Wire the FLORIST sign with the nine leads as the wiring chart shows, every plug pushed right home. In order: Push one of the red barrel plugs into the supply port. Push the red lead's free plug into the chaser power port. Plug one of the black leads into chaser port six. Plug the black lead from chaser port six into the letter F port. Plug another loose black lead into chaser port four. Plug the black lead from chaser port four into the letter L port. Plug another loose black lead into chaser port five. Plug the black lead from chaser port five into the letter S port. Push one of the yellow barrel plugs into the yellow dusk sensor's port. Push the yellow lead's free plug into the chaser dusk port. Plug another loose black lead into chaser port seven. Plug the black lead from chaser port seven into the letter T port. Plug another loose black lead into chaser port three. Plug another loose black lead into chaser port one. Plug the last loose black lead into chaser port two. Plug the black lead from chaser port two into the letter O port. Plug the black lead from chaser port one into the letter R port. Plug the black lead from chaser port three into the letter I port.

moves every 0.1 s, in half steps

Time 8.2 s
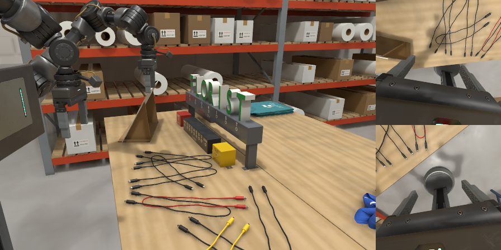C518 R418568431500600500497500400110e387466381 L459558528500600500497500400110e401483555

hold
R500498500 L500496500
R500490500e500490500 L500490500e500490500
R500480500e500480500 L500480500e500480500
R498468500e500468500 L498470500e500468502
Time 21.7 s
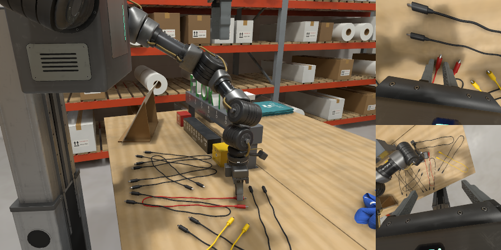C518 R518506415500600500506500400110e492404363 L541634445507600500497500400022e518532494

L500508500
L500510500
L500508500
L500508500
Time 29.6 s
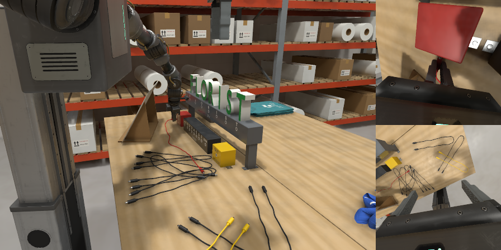C518 R518506415500600500506500400110e492404363 L475627645494590542529542414010e459516581

L516500505
L516498505
L521502508
L521502508
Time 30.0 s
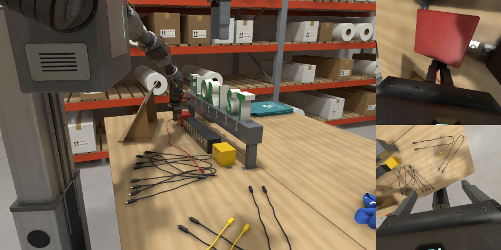C518 R518506415500600500506500400110e492404363 L476627646493590542529542414010e461518580

L523502508
L521502508
L523502508
L518502505
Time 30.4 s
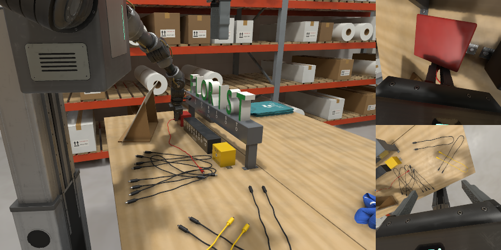C518 R517506415500600500506500400110e492404363 L478627646492590542529542414010e463520579

hold
hold
hold
L512502503
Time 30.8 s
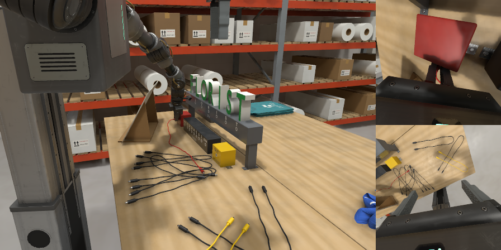C518 R517506415500600500506500400110e492404363 L478627646492590542529542414010e463520578

L506502500500502496512
L502502500
hold
hold
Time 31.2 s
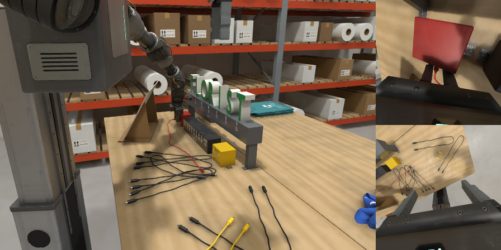C518 R518506415500600500506500400110e492404363 L479628646494591542529542414022e462519579

L496498502
R498500500
hold
hold
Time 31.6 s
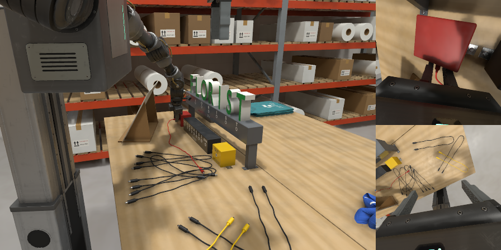C518 R518506415500600500506500400110e492404363 L478627647494590542529542414022e462519579

hold
R500500498
L502496496
L501490492
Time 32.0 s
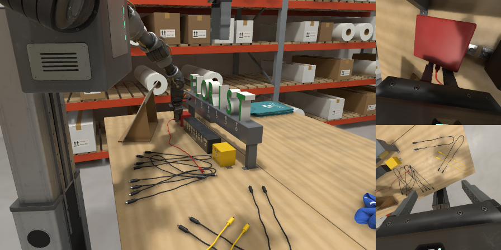C518 R518506415500600500506500400110e492404363 L478627646494590542529542414022e461519580

L501480484
L500472474
L504466452498500500500
L506464428496502500500e468436525
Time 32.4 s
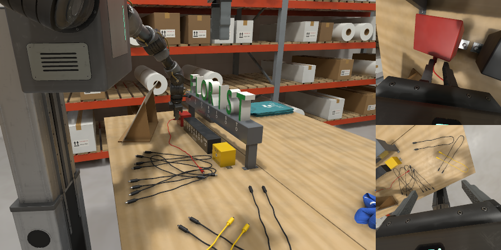C518 R518506415500600500506500400110e492404363 L478623642494590542529542414022e457510583

L506468402492504499500e464442523
L502478384488506501500e462456517
L497490369486506501500e467468511
L495498361484508501500e473476508
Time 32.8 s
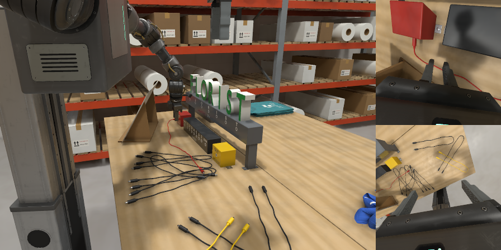C518 R518506415500600500506500400110e491404363 L479618617495593535526535410022e450501587

L492502357482510501500e482486504
L492502357480510498500e486492503
L490502355480510498500e496494502
L492502355480510498500e504504498
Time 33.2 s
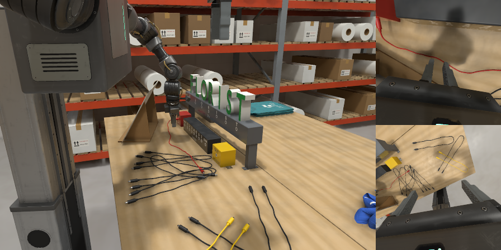C518 R518506415500600500506500400110e492404363 L478618589499597524519524405022e447498588

L496502357480514500500e512510497
L502504358480520502500e527516494
L514504361480530502500e541524489
L526502360480542500500e551526486
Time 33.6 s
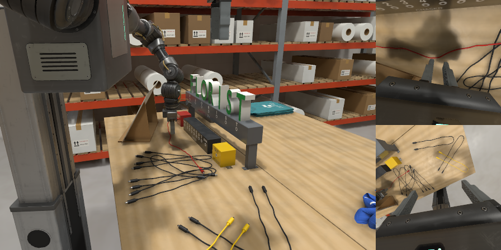C518 R518506415500600500506500400110e492404363 L479618561501599511503511401022e452501587

L533500364482552501500e562530481
L539500363482560501500e574532474
L545500363482564499500e579534468
L549500366482566495500e581532463
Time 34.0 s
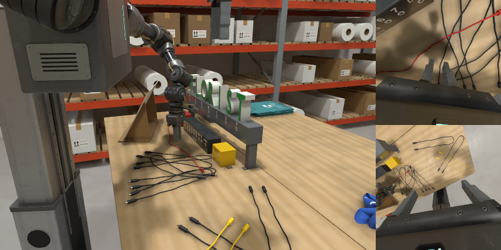C518 R518506415500600500506500400110e492404363 L487619534504600498463500407022e466508582

L557500370483568493500e582532457
L565500375485570491500
L572500384485572489500
L579504392487572487500
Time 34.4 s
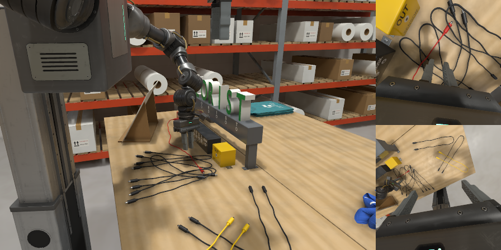C518 R518506415500600500506500400110e492404363 L499619513506599487428495431022e482514572

L576510408489566485500
L564514425491554487500e556518450
L544518449493538489500e539514461
L526518472497522494500e522512476
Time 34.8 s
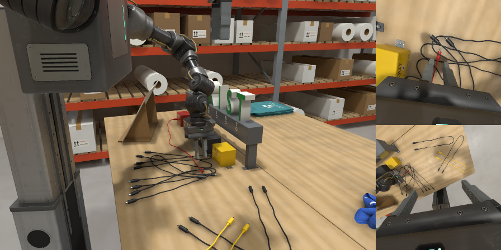C518 R518506415500600500506500400110e492404363 L511621497507597478407499463022e494518562

L511514487498510496500
hold
L500502500
hold
hold
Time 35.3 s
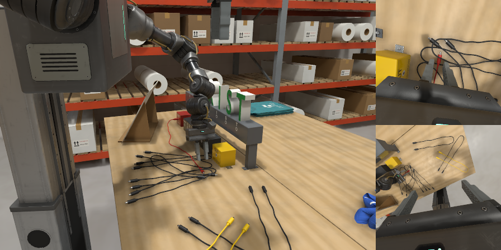C518 R518506415500600500506500400110e492404363 L513623496508597477405500467022e494519561

hold
L496512502500498500500
L492524505500496500500
L489536507500496500500
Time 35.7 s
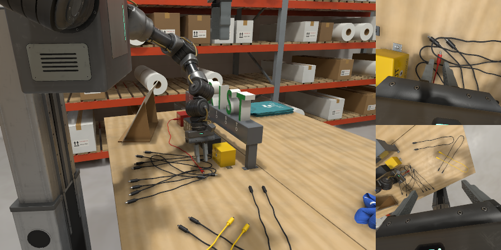C518 R518506415500600500506500400110e492404363 L512626496508597477406500466022e494521561

L491540507500496500500
L496538504
L498532498
L503522492
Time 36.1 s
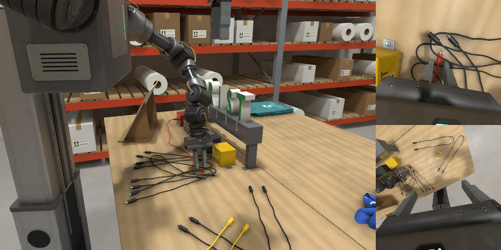C518 R518506415500600500506500400110e492404363 L511633497509597477406500465022e492525560

L505516488
L505510488
L503506490
hold
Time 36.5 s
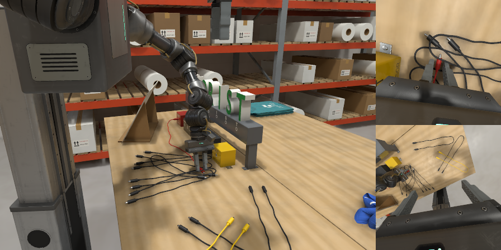C518 R518506415500600500506500400110e492404363 L512635495509597477406500465022e493528557

hold
L500500500
L500500500500500500477
hold
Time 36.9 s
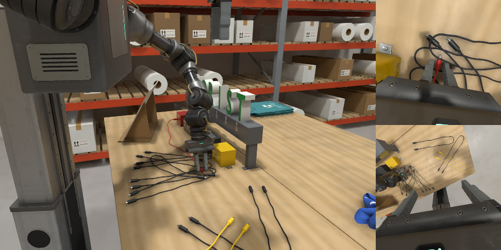C518 R518506415500600500506500400110e492404363 L512636495509597477406500465015e493528557

hold
hold
hold
hold
